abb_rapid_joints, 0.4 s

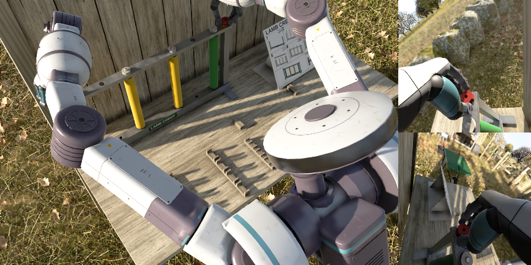R joints 137 23 -120 47 93 -115 137, 892 -363 405, 0 0 -100, -54 -84 0, 24, tips 21 31 153, 34 77 155, 8 74 153. L joints 137 25 -115 53 87 -113 131, 895 356 408, 0 0 -100, 39 -92 0, 31, tips 22 -32 153, 34 -84 154, 9 -83 154. Torso joints 424. Base. Camera -99 435 1326, 51 -33 -80, -58 -82 -4
T_ROB_R: MoveAbsJ [137.2,22.8,-119.5,47.2,93.3,-115.2,136.9], vmax, fine, tool0;
T_ROB_R: g_MoveTo 24.2;
T_ROB_R: Set_thumb [21.1,30.7,152.9];
T_ROB_R: Set_index [34.0,76.8,154.6];
T_ROB_R: Set_middle [7.9,73.8,153.4];
T_ROB_L: MoveAbsJ [137.3,25.2,-115.4,53.0,87.1,-113.4,131.4], vmax, fine, tool0;
T_ROB_L: g_MoveTo 31.1;
T_ROB_L: Set_thumb [21.7,-32.3,153.1];
T_ROB_L: Set_index [33.6,-84.4,154.1];
T_ROB_L: Set_middle [8.6,-83.1,154.0];
Set_torso [424.5];
Set_base [0.0,0.0,0.0];

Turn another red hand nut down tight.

T_ROB_R: MoveAbsJ [137.3,22.7,-119.6,46.5,93.2,-115.2,136.5], vmax, fine, tool0;
T_ROB_R: g_MoveTo 8.9;
T_ROB_R: Set_thumb [28.6,66.6,140.7];
T_ROB_R: Set_index [30.3,56.7,147.2];
T_ROB_R: Set_middle [7.6,59.4,146.4];
T_ROB_L: MoveAbsJ [140.2,30.3,-116.0,64.7,81.2,-104.7,118.7], vmax, fine, tool0;
T_ROB_L: g_MoveTo 29.0;
T_ROB_L: Set_thumb [21.7,-31.3,153.1];
T_ROB_L: Set_index [33.7,-84.7,154.2];
T_ROB_L: Set_middle [8.6,-76.5,154.0];
